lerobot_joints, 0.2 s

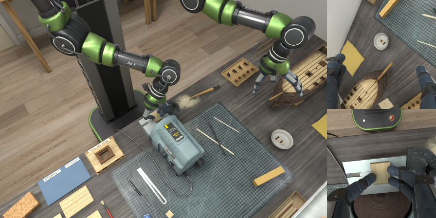R joints -42 9 70 -29 -105 -50, 402 -3 95, 0 2 -100, 0 100 2, 20, tips 0 -18 143, 12 19 145, -12 19 145. L joints 15 26 73 11 -110 16, 657 354 253, 45 12 -88, -75 -49 -45, 126, tips 0 75 145, 12 -74 147, -12 -74 147. Torso joints 843. Base. Camera 809 -265 934, -42 31 -85, 59 81 0
{"right_j1.pos": -41.5, "right_j2.pos": 9.2, "right_j3.pos": 70.1, "right_j4.pos": -29.1, "right_j5.pos": -105.0, "right_j6.pos": -49.7, "right_grip.pos": 16, "right_thumb_x.pos": 0.0, "right_thumb_y.pos": -18.0, "right_thumb_z.pos": 142.9, "right_index_x.pos": 11.5, "right_index_y.pos": 18.6, "right_index_z.pos": 144.9, "right_middle_x.pos": -11.5, "right_middle_y.pos": 18.8, "right_middle_z.pos": 145.0, "left_j1.pos": 14.9, "left_j2.pos": 26.4, "left_j3.pos": 72.8, "left_j4.pos": 10.9, "left_j5.pos": -109.5, "left_j6.pos": 16.3, "left_grip.pos": 100, "left_thumb_x.pos": 0.0, "left_thumb_y.pos": 75.2, "left_thumb_z.pos": 145.4, "left_index_x.pos": 11.5, "left_index_y.pos": -74.1, "left_index_z.pos": 146.5, "left_middle_x.pos": -11.5, "left_middle_y.pos": -74.1, "left_middle_z.pos": 146.5, "t1.pos": 842.6, "forward.pos": 0.0, "left.pos": 0.0, "turn_left.pos": 0.0}

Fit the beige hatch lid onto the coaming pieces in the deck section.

{"right_j1.pos": -41.4, "right_j2.pos": 8.6, "right_j3.pos": 71.5, "right_j4.pos": -29.2, "right_j5.pos": -106.2, "right_j6.pos": -49.9, "right_grip.pos": 4, "right_thumb_x.pos": 0.0, "right_thumb_y.pos": 4.1, "right_thumb_z.pos": 132.9, "right_index_x.pos": 11.5, "right_index_y.pos": 1.5, "right_index_z.pos": 138.8, "right_middle_x.pos": -11.5, "right_middle_y.pos": 0.8, "right_middle_z.pos": 138.9, "left_j1.pos": 14.8, "left_j2.pos": 26.5, "left_j3.pos": 72.7, "left_j4.pos": 10.9, "left_j5.pos": -109.6, "left_j6.pos": 16.3, "left_grip.pos": 100, "left_thumb_x.pos": 0.0, "left_thumb_y.pos": 75.2, "left_thumb_z.pos": 145.4, "left_index_x.pos": 11.5, "left_index_y.pos": -74.1, "left_index_z.pos": 146.5, "left_middle_x.pos": -11.5, "left_middle_y.pos": -74.1, "left_middle_z.pos": 146.5, "t1.pos": 842.3, "forward.pos": 0.0, "left.pos": 0.0, "turn_left.pos": 0.0}
